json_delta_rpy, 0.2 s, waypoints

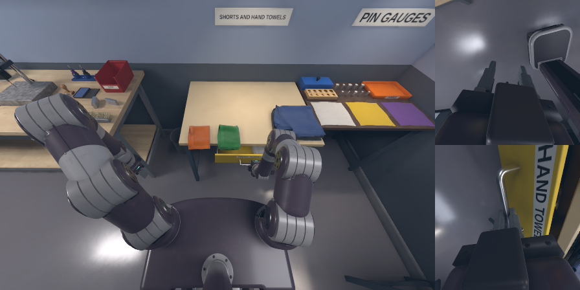R 449 -232 703, 61 0 -79, 79 0 61, 12. L 307 393 902, 1 0 -100, -43 -91 -1, 49. Base. Head 0 56. Camera 16 1 1593, 56 0 -83, 0 -100 0

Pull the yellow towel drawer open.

{"right": {"position": {"x": -39.6, "y": -0.5, "z": -2.1}, "rotation": {"roll": -0.1, "pitch": 4.5, "yaw": -0.5}, "grip": 0.00}, "left": {"position": {"x": -0.6, "y": -0.1, "z": 0.3}, "rotation": {"roll": 0.1, "pitch": 0.0, "yaw": 0.0}}}
